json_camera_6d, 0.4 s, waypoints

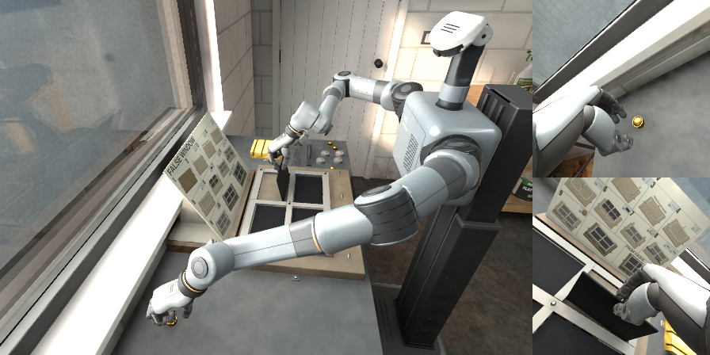R 54 -38 1140, 14 83 55, -98 4 19, 0, tips 17 39 123, 24 54 124, 6 53 124, -14 43 56. L -222 332 741, -1 82 57, 99 -7 11, 33, tips 17 -22 123, 26 -72 125, 6 -71 125, -13 -40 67. Base. Camera 718, -1 -82 -57
{"right": {"position": [0.054, -0.038, 1.140], "rotation": [-0.135, 0.562, -0.816, -0.981, 0.040, 0.190], "gripper": 0.000, "thumb": [0.017, 0.039, 0.123], "index": [0.024, 0.054, 0.124], "middle": [0.006, 0.053, 0.124], "ring": [-0.014, 0.043, 0.056]}, "left": {"position": [-0.222, 0.332, 0.741], "rotation": [-0.131, -0.565, 0.815, 0.991, -0.066, 0.114], "gripper": 0.033, "thumb": [0.017, -0.022, 0.123], "index": [0.026, -0.072, 0.125], "middle": [0.006, -0.071, 0.125], "ring": [-0.013, -0.040, 0.067]}, "base": [0.000, 0.000, 0.000]}

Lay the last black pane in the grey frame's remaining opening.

{"right": {"position": [0.054, -0.037, 1.141], "rotation": [-0.136, 0.562, -0.816, -0.981, 0.040, 0.191], "gripper": 0.003, "thumb": [0.017, 0.036, 0.123], "index": [0.024, 0.057, 0.124], "middle": [0.006, 0.056, 0.125], "ring": [-0.013, 0.043, 0.056]}, "left": {"position": [-0.222, 0.332, 0.741], "rotation": [-0.131, -0.565, 0.815, 0.991, -0.066, 0.114], "gripper": 0.033, "thumb": [0.017, -0.022, 0.123], "index": [0.025, -0.071, 0.125], "middle": [0.006, -0.072, 0.125], "ring": [-0.013, -0.040, 0.067]}, "base": [0.000, 0.000, 0.000]}
